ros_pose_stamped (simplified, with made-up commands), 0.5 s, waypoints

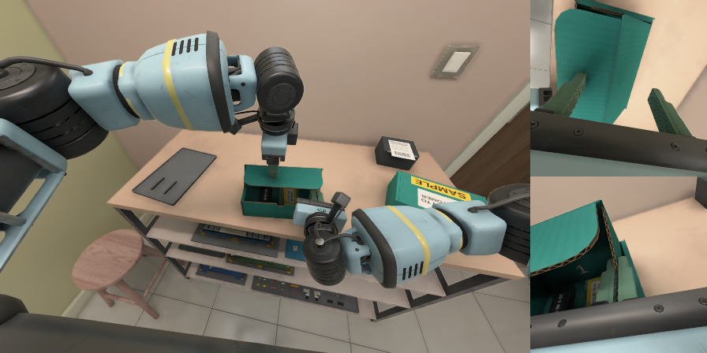R 530 -99 102, 98 -6 -21, -7 -100 -7, 2. L 546 19 196, 30 -1 -95, 95 -1 30, 84. Base. Head 6 44. Camera 189 8 480, 71 7 -70, 10 -99 0
right_pose: {position: {x: 0.5304, y: -0.0993, z: 0.1021}, orientation: {x: -0.776, y: 0.049, z: -0.629, w: 0.002}}
right_gripper: {position: 0.0022}
left_pose: {position: {x: 0.5459, y: 0.0189, z: 0.1963}, orientation: {x: 0.702, y: 0.696, z: 0.107, w: 0.110}}
left_gripper: {position: 0.0840}
base: {forward: 0.0000, left: 0.0000, turn_left: 0.000}
head: {pan: 0.100, tilt: 0.774}

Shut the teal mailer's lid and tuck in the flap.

right_pose: {position: {x: 0.5311, y: -0.0987, z: 0.1043}, orientation: {x: -0.780, y: 0.050, z: -0.624, w: -0.001}}
right_gripper: {position: 0.0001}
left_pose: {position: {x: 0.5499, y: 0.0193, z: 0.1583}, orientation: {x: 0.700, y: 0.694, z: 0.117, w: 0.121}}
left_gripper: {position: 0.0252}
base: {forward: 0.0002, left: -0.0001, turn_left: 0.000}
head: {pan: 0.100, tilt: 0.772}
